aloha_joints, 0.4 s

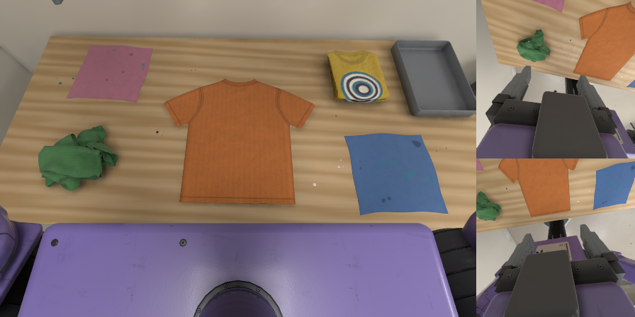R joints 152 24 78 86 18 -138 117, 353 -61 536, 0 0 -100, 0 -100 0, 94. L joints 160 -10 -25 82 47 -106 12, 484 341 421, -10 2 -100, 2 -100 -3, 94. Torso joints 743. Base. Head 0 68. Camera 106 0 653, 37 0 -93, 0 -100 0
[2.794, -0.171, -0.445, 1.440, 0.827, -1.858, 0.201, 1.00, 2.650, 0.411, 1.356, 1.496, 0.312, -2.400, 2.044, 1.00, 0.743, 0.000, 0.000, 0.000, 0.000, 1.188]

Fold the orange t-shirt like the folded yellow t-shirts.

[2.543, -0.009, -0.132, 1.490, 0.389, -1.627, 0.398, 1.00, 2.652, 0.410, 1.355, 1.495, 0.315, -2.402, 2.045, 1.00, 0.742, 0.000, 0.000, 0.000, 0.000, 1.187]
